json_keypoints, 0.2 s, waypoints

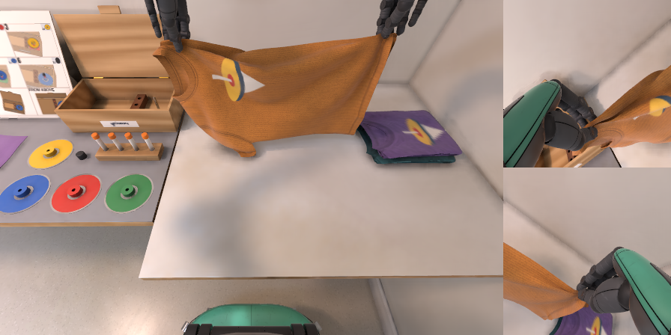R 586 -251 319, 4 -1 -100, 100 0 4, 0, tips 15 44 124, 22 51 126, 4 50 126, -12 47 122, -28 49 110. L 598 140 294, 4 0 -100, -99 13 -4, 2, tips 14 -35 125, 22 -53 126, 4 -52 126, -13 -48 122, -27 -49 109. Base. Head 0 45. Camera 138 0 479, 61 0 -79, 0 -100 0
{"right": {"points": [581.1, -250.4, 439.0, 575.8, -251.3, 318.7, 595.8, -251.3, 319.5], "thumb": [15.1, 43.6, 123.8], "index": [21.6, 51.2, 125.7], "middle": [4.4, 50.2, 126.0], "ring": [-12.2, 47.1, 121.9], "little": [-27.6, 49.0, 109.5]}, "left": {"points": [592.8, 140.2, 413.5, 586.6, 141.2, 293.1, 608.5, 138.4, 294.0], "thumb": [13.6, -35.4, 125.0], "index": [22.1, -53.1, 126.0], "middle": [3.8, -51.9, 125.9], "ring": [-12.9, -47.5, 122.4], "little": [-27.5, -48.9, 109.2]}, "base": [0.0, 0.0, 0.000], "head": [-0.001, 0.780]}

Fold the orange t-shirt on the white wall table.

{"right": {"points": [591.7, -250.4, 455.4, 587.1, -251.4, 335.1, 607.1, -251.4, 336.0], "thumb": [19.8, 78.0, 103.0], "index": [18.5, 30.4, 115.5], "middle": [4.8, 38.3, 119.0], "ring": [-12.2, 47.0, 121.9], "little": [-28.0, 49.8, 109.5]}, "left": {"points": [598.3, 143.0, 438.2, 594.1, 143.7, 317.8, 614.0, 142.0, 318.8], "thumb": [16.5, -56.1, 117.0], "index": [20.6, -42.8, 121.8], "middle": [4.6, -45.2, 122.5], "ring": [-12.6, -47.0, 122.0], "little": [-27.4, -49.6, 109.2]}, "base": [0.0, -0.1, 0.000], "head": [-0.003, 0.779]}
